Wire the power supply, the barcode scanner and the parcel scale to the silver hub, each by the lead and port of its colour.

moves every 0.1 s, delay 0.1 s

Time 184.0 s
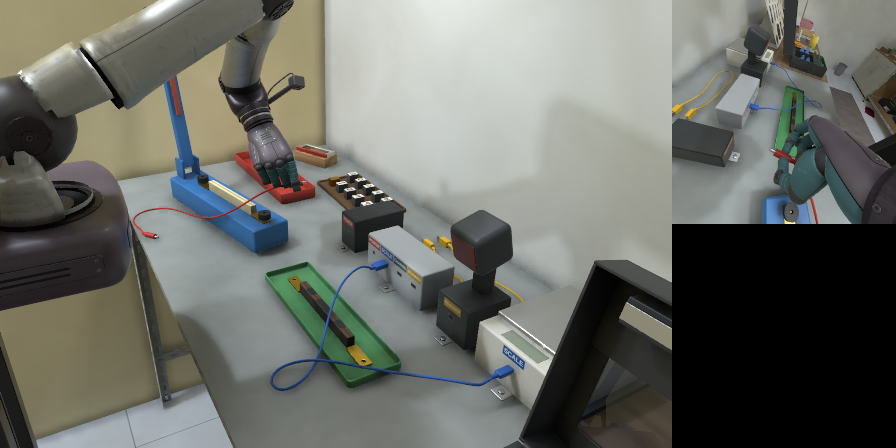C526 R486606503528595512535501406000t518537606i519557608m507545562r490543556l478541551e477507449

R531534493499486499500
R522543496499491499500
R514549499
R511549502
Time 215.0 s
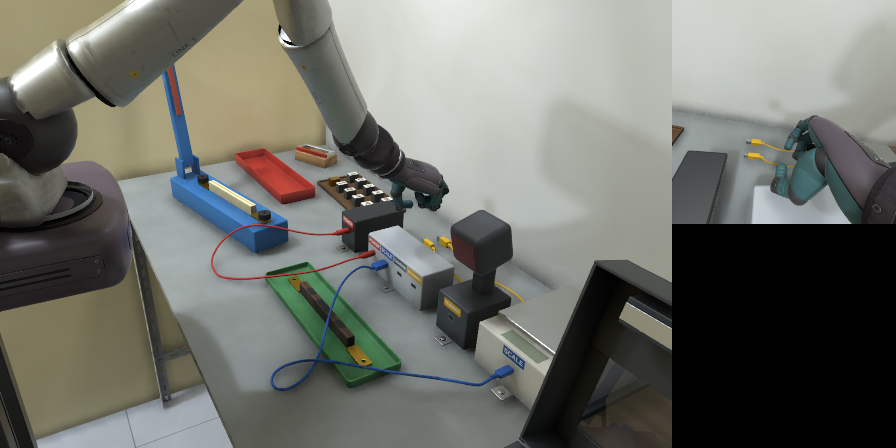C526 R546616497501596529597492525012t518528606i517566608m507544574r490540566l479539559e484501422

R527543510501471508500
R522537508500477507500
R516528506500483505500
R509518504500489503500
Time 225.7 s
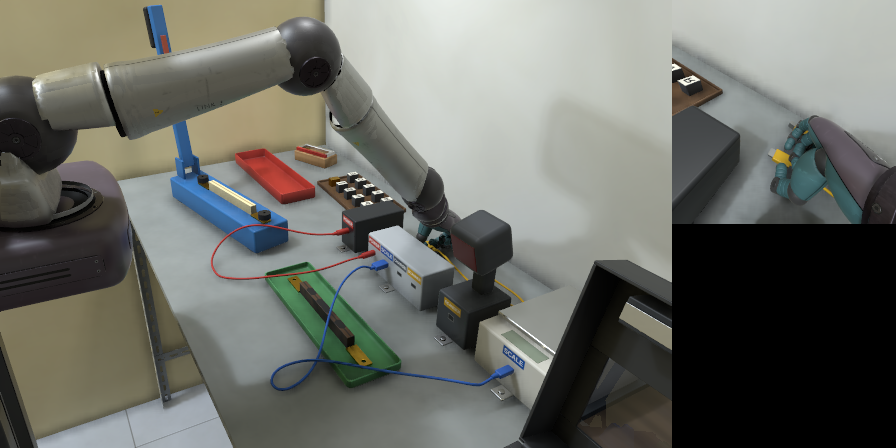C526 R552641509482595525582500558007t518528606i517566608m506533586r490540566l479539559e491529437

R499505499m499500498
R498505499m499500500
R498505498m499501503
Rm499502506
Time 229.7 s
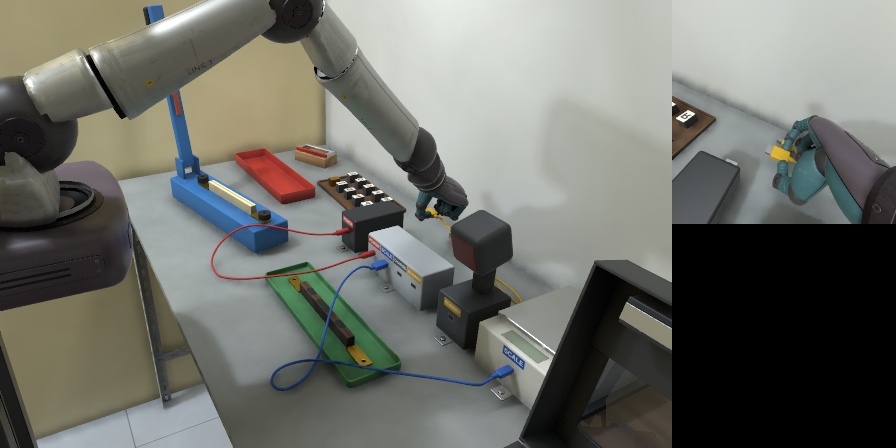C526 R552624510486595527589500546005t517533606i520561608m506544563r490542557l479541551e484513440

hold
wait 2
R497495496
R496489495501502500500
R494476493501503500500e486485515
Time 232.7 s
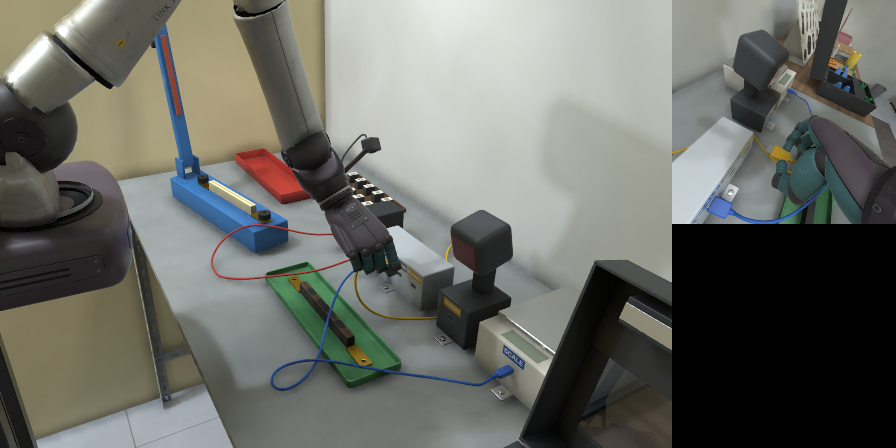C526 R523624450526595517547502412006t518533606i518561608m506546561r490544554l478543550e472491437

R511536502m500499501r500500501
R508526503
R506517502
R503510501
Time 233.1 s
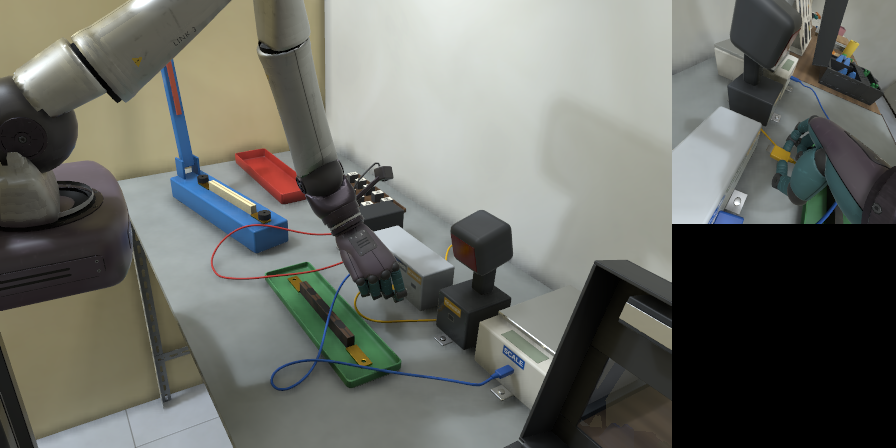C526 R526633451527595516545502411006t518533606i518561608m506545562r490544556l477543551e478500441

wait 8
R500500498
hold
R500500499
hold
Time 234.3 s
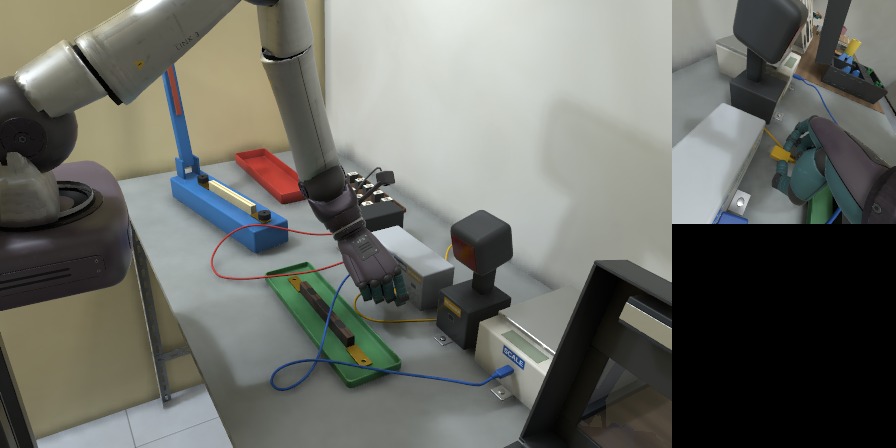C526 R527633452527595516545502411006t518533606i518561608m506545562r490544556l477543551e478501441

hold
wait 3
R502499499500496500500
R504498501500493500500
R506497502
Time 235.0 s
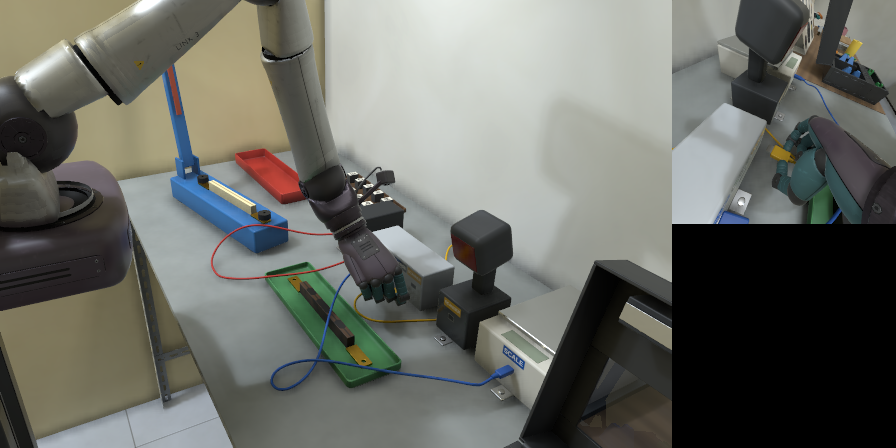C526 R527633452526595517548502412006t518533606i518561608m506545562r490544556l477543551e478501441

R506499502
R506499501
R504500501
R503500500
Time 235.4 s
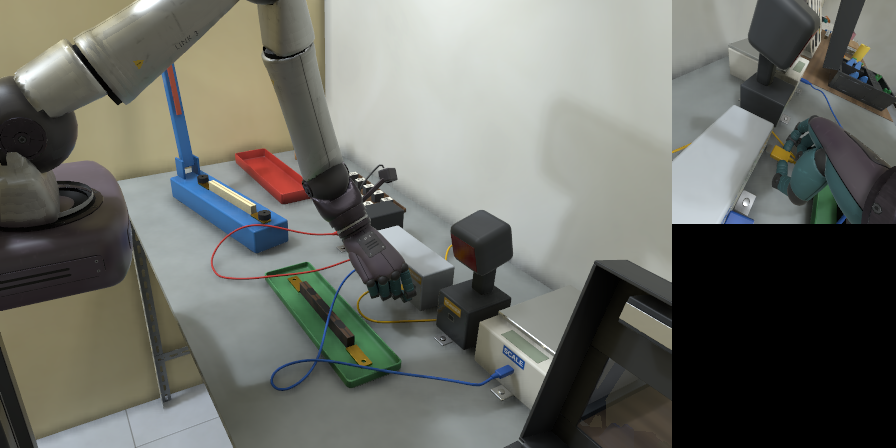C526 R530632453526595517550502414006t518533606i518561608m506545562r490544556l477543551e478501440

R502501500
R502501500
R502501500
R502500499
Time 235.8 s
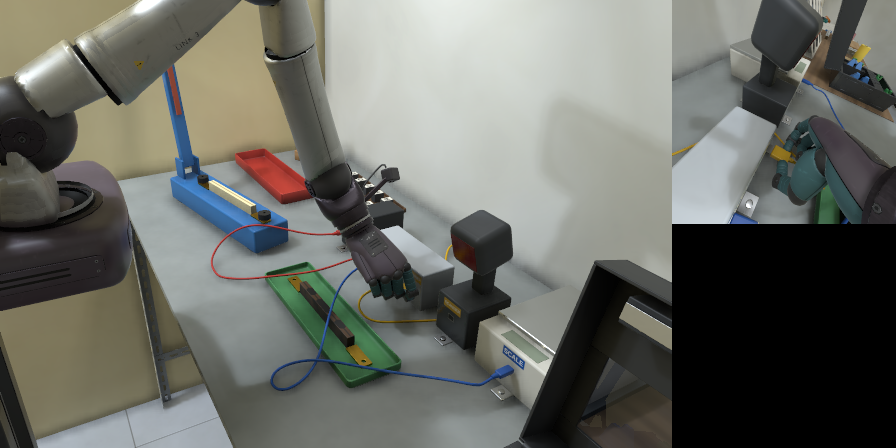C526 R530633454525595517550502414006t518533606i518561608m506545562r490544556l477543551e478501441

R503500499
Rt500514493i503486491l501499500
R503501501t501516492i504484490
R503500501t502518490i504481488
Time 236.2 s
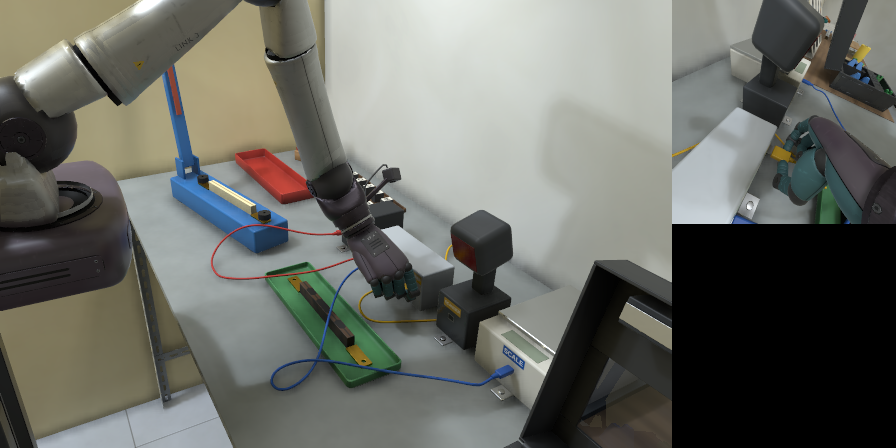C526 R531633454525595517550502414006t517533606i518561608m506545562r490544556l478542551e479502440

R504500502t503521488i505479486
R504499502t503523486i505477484
R505499502t503524485i505476483
hold
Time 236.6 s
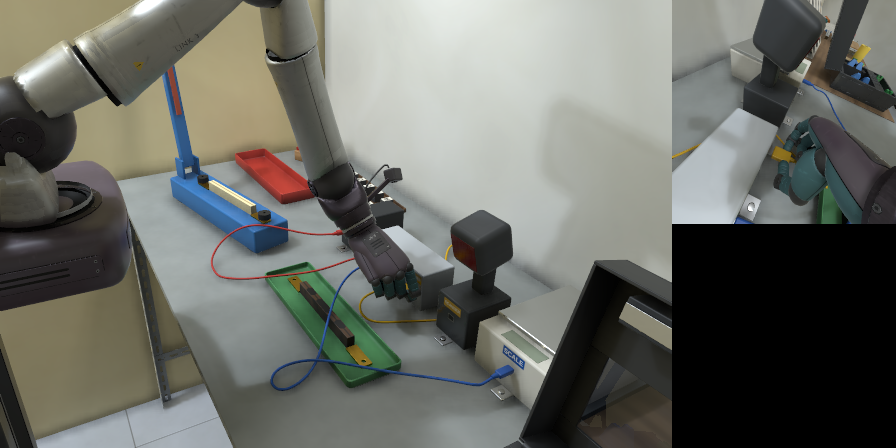C526 R531633454526595517550502413005t515533606i518562609m506545562r490544556l478542551e479502440

R503500502i505476482
R501500502
R500500501
hold
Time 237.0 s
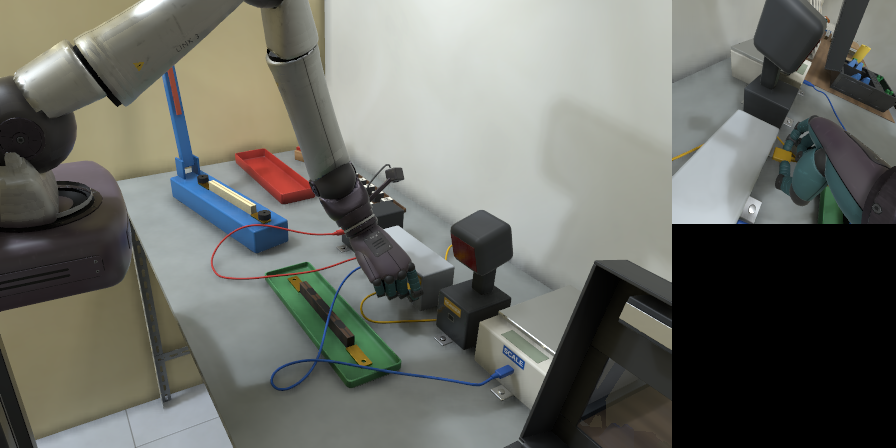C526 R532633454526595517550502413005t514533606i518562609m506545562r490544556l478542551e479502440

hold
R500500501
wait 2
R499500502t506523486
R499500503
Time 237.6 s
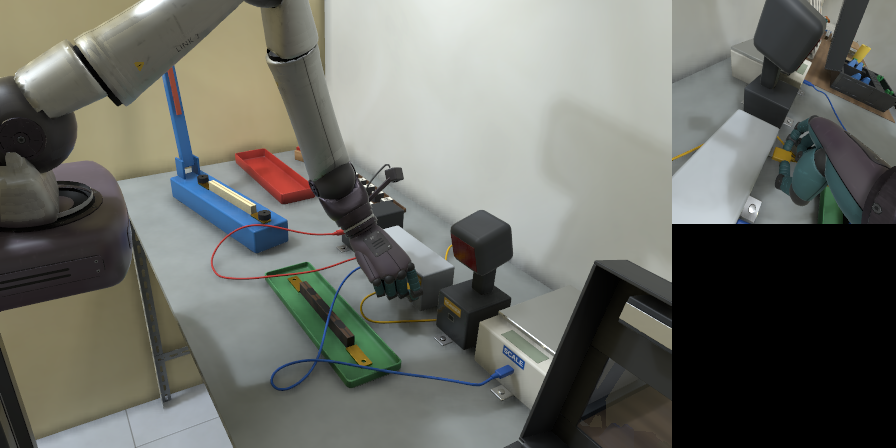C526 R532633454526595517550502413005t514533606i518562609m506545562r490544556l478542551e479502440

R500500504
R502501505
R503501506
R505500506
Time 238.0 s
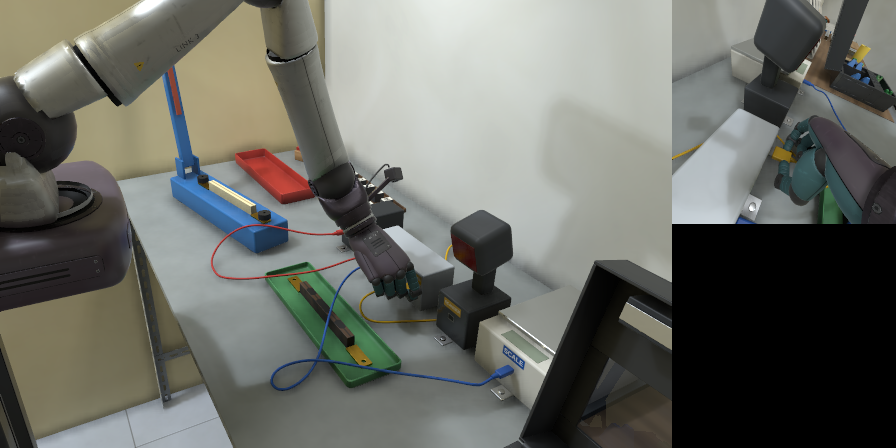C526 R531633454526595517550502413005t515533606i518562609m506545562r490544556l478542551e479502441

R506500507
R506500506
R506499506
R505499505
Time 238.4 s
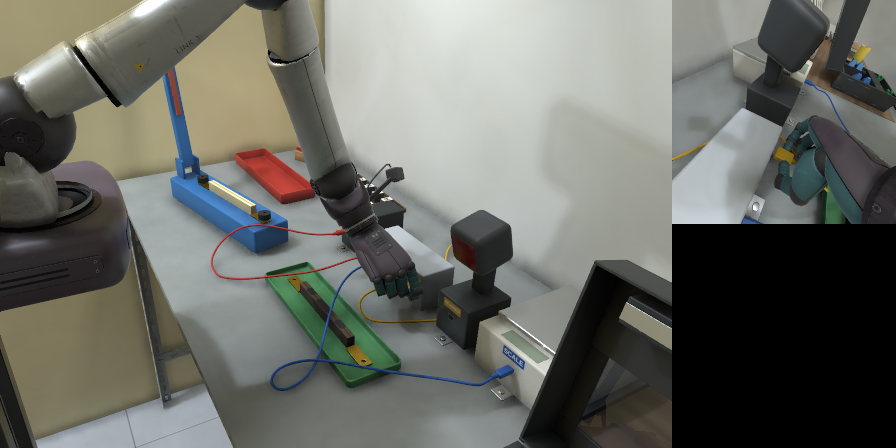C526 R532633455526595517550502413005t515533606i518561608m506545562r490544556l478542551e479503441

R502499503
R500499501
hold
hold
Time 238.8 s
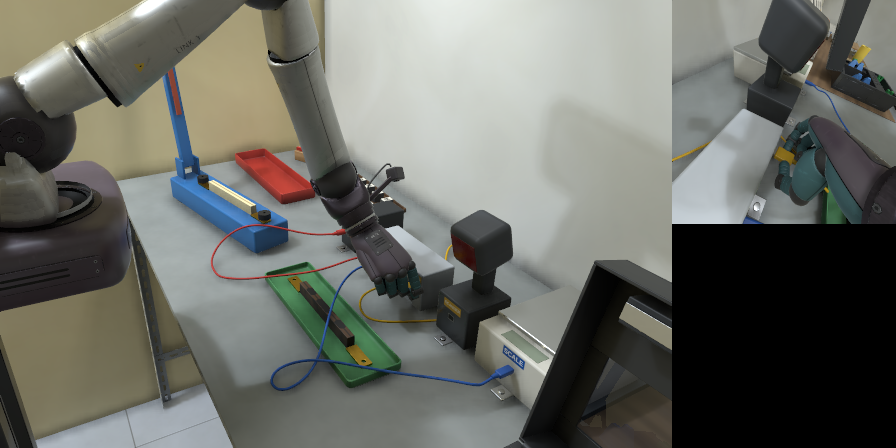C526 R532633455526595517550502413005t515533606i518561608m506545562r490544556l478542551e479503441

hold
Rt506523485i505477483
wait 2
Rt503513494i502487493
Rt499500500i500499500
Rt500498500i500502500
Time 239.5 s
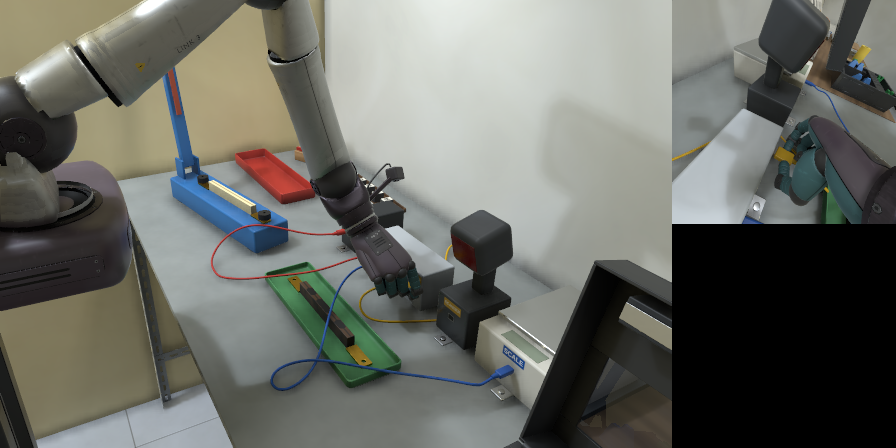C526 R532633455526595517550502414006t515533606i518562609m506545562r490544556l478542551e479502441

Rt500495500i500504500
hold
Rt500498500
hold
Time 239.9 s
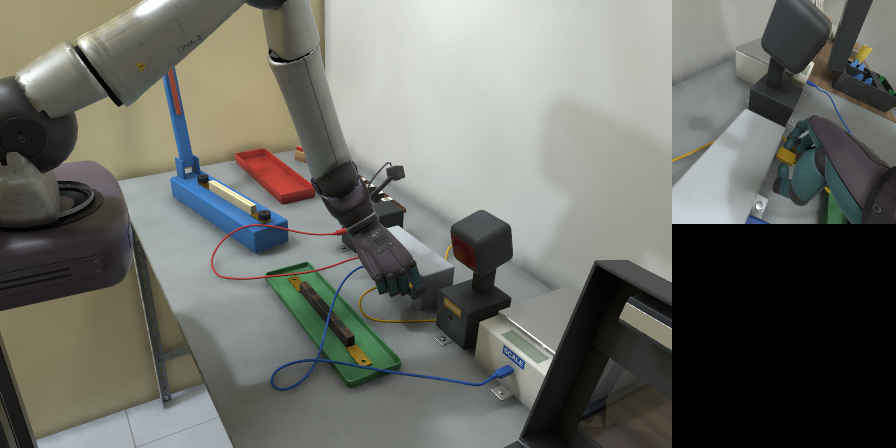C526 R532633456526595517550502414012t515529606i518566608m506545562r490544556l478542551e479502441

hold
R497501496
R492502493500501499500
R488502490499502498500t501500500m500499502r500499501l500499501
R486502489499503497500m500499506r500497503
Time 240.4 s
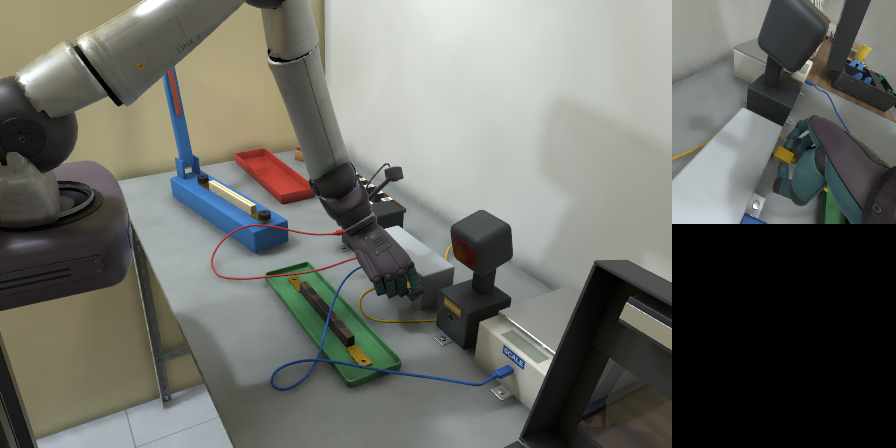C526 R530633454527595517549501413011t515529606i518566608m506544563r490543556l478541551e478502441

R488502491499503498500t502499500i500500499m500500507r500496505l500499504
Rm500500506r500498506
R497501496m500500506l501499506
Rt501500500r500500503
